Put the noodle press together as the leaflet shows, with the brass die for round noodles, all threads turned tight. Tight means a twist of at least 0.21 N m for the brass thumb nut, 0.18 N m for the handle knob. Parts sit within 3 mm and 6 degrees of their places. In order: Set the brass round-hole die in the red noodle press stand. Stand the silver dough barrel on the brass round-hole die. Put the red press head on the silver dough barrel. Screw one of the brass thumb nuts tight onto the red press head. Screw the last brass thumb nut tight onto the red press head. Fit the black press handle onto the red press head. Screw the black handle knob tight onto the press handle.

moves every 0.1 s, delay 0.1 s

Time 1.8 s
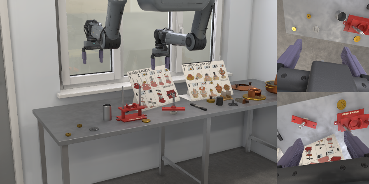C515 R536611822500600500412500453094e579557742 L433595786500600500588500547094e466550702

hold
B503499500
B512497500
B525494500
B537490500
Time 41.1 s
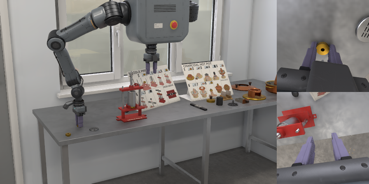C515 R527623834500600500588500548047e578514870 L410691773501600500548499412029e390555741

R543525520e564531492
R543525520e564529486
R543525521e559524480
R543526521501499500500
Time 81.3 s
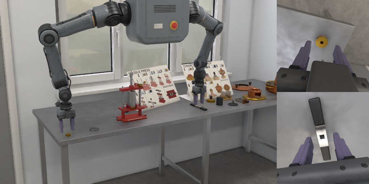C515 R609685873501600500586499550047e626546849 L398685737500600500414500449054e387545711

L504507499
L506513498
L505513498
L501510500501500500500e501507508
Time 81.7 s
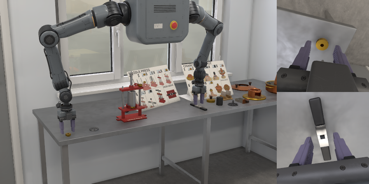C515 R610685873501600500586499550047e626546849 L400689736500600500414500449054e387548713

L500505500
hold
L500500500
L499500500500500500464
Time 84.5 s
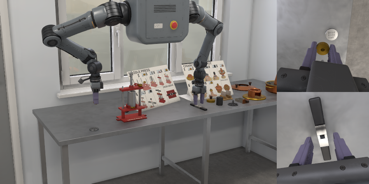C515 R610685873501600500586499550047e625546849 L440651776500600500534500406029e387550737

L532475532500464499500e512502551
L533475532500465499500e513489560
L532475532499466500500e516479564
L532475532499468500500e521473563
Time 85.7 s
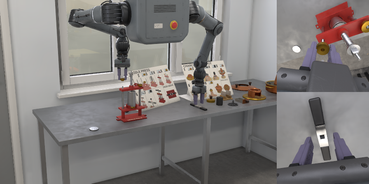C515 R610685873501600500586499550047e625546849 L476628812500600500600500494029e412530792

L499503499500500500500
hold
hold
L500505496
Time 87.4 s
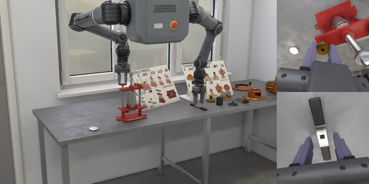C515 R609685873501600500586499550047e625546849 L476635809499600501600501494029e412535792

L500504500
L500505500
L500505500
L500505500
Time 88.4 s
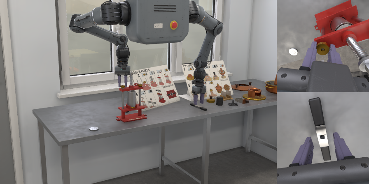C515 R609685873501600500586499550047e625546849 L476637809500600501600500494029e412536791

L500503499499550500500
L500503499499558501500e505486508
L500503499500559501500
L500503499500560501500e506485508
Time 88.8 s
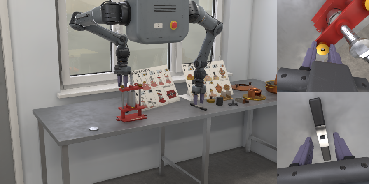C515 R609685873501600500586499550047e625546849 L476637809500600500573500432029e414531794

L500503499500560501500
L500503499500560501500e510484509
L500503499500560501500
L500502499500560501500
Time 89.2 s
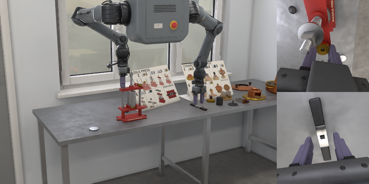C515 R609685873501600500586499550047e625546849 L476638809500600501492501400029e418524798

Re500499500 L500502499500560501500e506493505
L500502499499560501500e505495504
L500502499499560501500e502499502
L500502499500560501500e501500501
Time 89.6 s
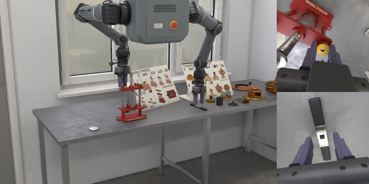C515 R609685873501600500586499550047e625546849 L476638809500600500417500444029e420521799

Re500501500 L500502499500560500500e498504499
L500502499499560501500
L500502499499560501500e502501501
L499502499500560501500e500500501
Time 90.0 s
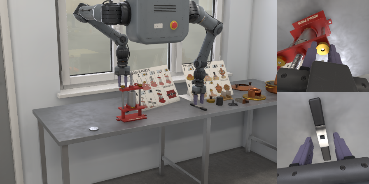C515 R609685873501600500586499550047e625546849 L476638809500600500404500529029e420521799

Re500500500 L499502499500560500500e499504499
L499502499500560501500
Re499500501 L499502499500560501500e501502500
Re499500501 L499502499500560501500e500503500
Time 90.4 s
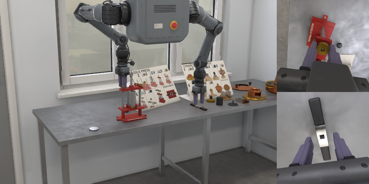C515 R609685873501600500586499550047e625546849 L476638809500600501463499593029e420521799

L499502499500560501500e499503499
Re502501497 L499502499500560501500
L499502499500556501510
L499502499500538501508
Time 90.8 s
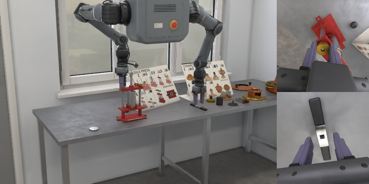C515 R609685873500600500586499550047e626546848 L476638809500600501549499587029e421518800

L499502499500518501500
hold
hold
hold
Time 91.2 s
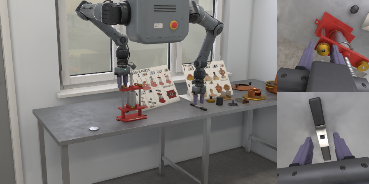C515 R609685873501600500586499550047e626546848 L476638809500600501570500572038e422518801

hold
hold
hold
L501500500500477500500
L501500500500452499500
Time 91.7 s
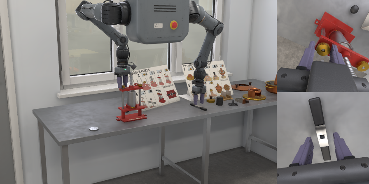C515 R609685873501600500586499550047e626546848 L476638809499600501559500581037e422519800

L500501500500443499500
L499500501500443500500
L500500501500443500500
L501500500500443500500
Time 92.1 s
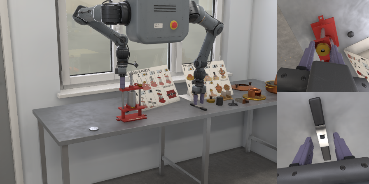C515 R609685873501600500586499550047e626546848 L476638809500600500477500597037e417526797

L500500500500443500500
L500500500501443500500
L500500500501443500500e495513494
L500500500500443499500
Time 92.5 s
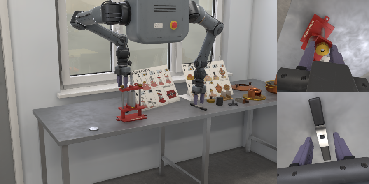C515 R609685873501600500586499550047e626546848 L476638809499600500411499546037e414533793

L500500500500443499500
L500500500500442500500
L501500500500443500500e499510496
L500500500500443500500
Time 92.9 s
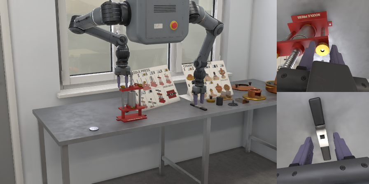C515 R610685873501600500586499550047e626546848 L476638809500600500408500462037e412539791

L499500500500443500500e500502499
L500500500501443500500e500500500
L501500500501443500500e500503499
L501500500500442499500e501499501
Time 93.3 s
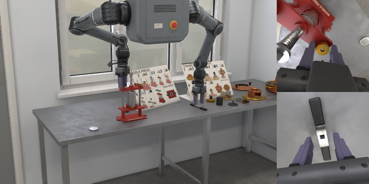C515 R609685873501600500586499550047e626546848 L476638809500600501469501405037e412540790

L500500500500443499500
L500499500500443500500e501497502
L500500499500443500500e501497502
L500500501500443500500e500501500
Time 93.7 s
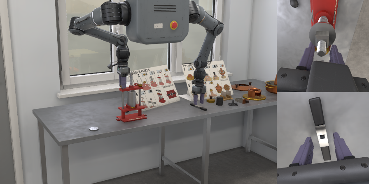C515 R610685873501600500586499550047e626546848 L476638809499600501552501415037e412539790

L500500500500442499500e500499500
L500500500500446499480
L500500500500464500500
L500500499500483500500
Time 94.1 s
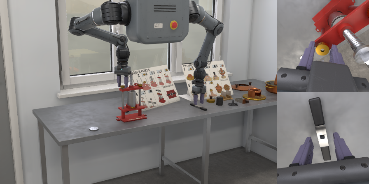C515 R609685873501600500586499550047e626546848 L476638809500600500596501472037e412541789

hold
L500500500500499500500
hold
hold
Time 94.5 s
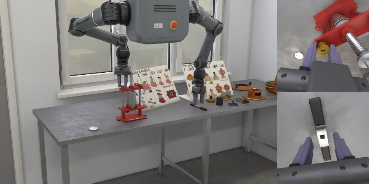C515 R609685873501600500586499550047e626546848 L476638809500600500597501477029e411541789

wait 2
L500500500500525500500e502490505
L500500500500550500500
L500500500500558501500
L501500500500559501500
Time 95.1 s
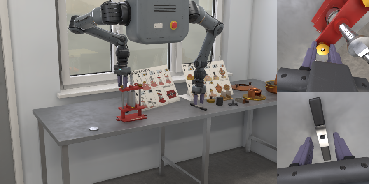C515 R609685873501600500586499550047e626546848 L476638809500600501568501427029e412537791

L501500500500559501500e506484509
L501500500500559501500
L501500500500560501500
L501500500500559500500e507486507
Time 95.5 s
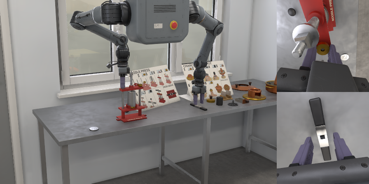C515 R609685873501600500586499550047e626546848 L476638809499600501485501401029e415531794

L501500500499559500500
L501500500499559500500e509484508
L501500500500559501500
L501500500500559501500
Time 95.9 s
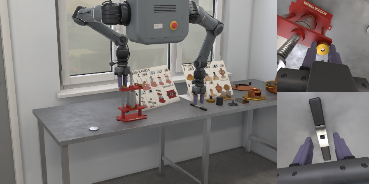C515 R609685873501600500586499550047e626546848 L476638809500600501414500449029e418524798

Re500500499 L501500499500560500500e506492504
Re500501499 L500500499499559500500e504494503
L500500499499559501500e501499501
L500500499500560501500
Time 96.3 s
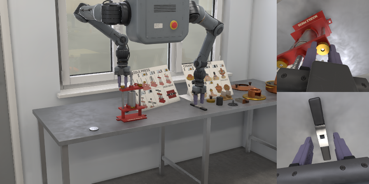C515 R610685873501600500586499550047e626546848 L476638809500600500407500536029e420521799

L500500500500559501500e501499501
L500500500500559501500e501499501
L500500500500559501500e500501500
L500500500500559501500e500500501
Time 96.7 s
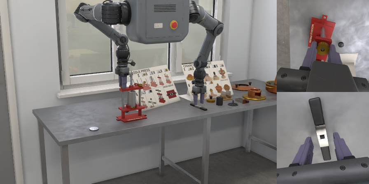C515 R609685873501600500586499550047e626546848 L476638809500600500470500595029e420521799

Re501500499 L500500500500559500500e498503499
L500500500500559500500
L500500500500559501500
L500500500500556501510
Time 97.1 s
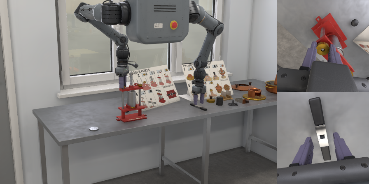C515 R609685873501600500586499550047e626546848 L476638809500600500555500583029e422519800

L500500500500538500508
L500500500500517500500
hold
L500500500500501500500
